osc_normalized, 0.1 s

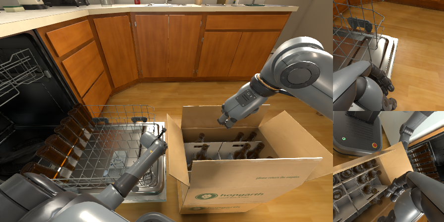R 498 -58 684, 49 -11 -86, -58 70 -42, 41, tips 17 18 124, 26 76 125, 6 76 125, -13 40 66. L 544 226 280, 24 -59 -77, -51 -75 42, 14, tips 17 -32 123, 25 -62 124, 6 -62 125, -13 -40 67. Base. Head 24 42. Camera 127 34 994, 68 30 -67, 41 -91 0

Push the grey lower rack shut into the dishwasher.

[0.000, 0.000, 0.000, 0.000, 0.000, 0.000, 0.13, 0.000, 0.000, 0.000, 0.000, 0.000, 0.000, 0.000, 0.000, 0.000, 0.000, 0.000, 0.000, -0.026, 0.056, 0.004, -0.006, 0.002, 0.024, 0.72, 0.000, 0.000, 0.000, 0.000, 0.000, 0.000, 0.000, 0.000, 0.000, 0.000, 0.000, 0.000, 0.000, 0.000, -0.002, 0.000, 0.000]
